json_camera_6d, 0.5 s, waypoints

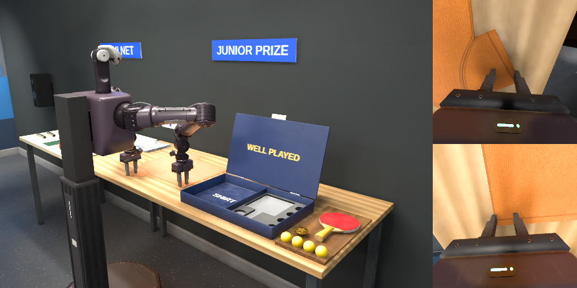R -173 206 1840, 1 96 27, 68 -21 70, 36. L -481 162 2006, 1 96 27, -69 20 -70, 40. Base. Camera 1500, -1 -96 -27
{"right": {"position": [-0.173, 0.206, 1.840], "rotation": [-0.730, -0.176, 0.660, 0.683, -0.207, 0.700], "gripper": 0.036}, "left": {"position": [-0.481, 0.162, 2.006], "rotation": [0.724, 0.175, -0.667, -0.689, 0.204, -0.695], "gripper": 0.040}, "base": [0.000, 0.000, 0.000]}

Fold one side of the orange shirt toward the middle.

{"right": {"position": [-0.168, 0.207, 1.846], "rotation": [-0.730, -0.179, 0.660, 0.683, -0.196, 0.703], "gripper": 0.019}, "left": {"position": [-0.477, 0.163, 2.012], "rotation": [0.723, 0.178, -0.667, -0.690, 0.206, -0.694], "gripper": 0.020}, "base": [0.000, 0.000, 0.000]}
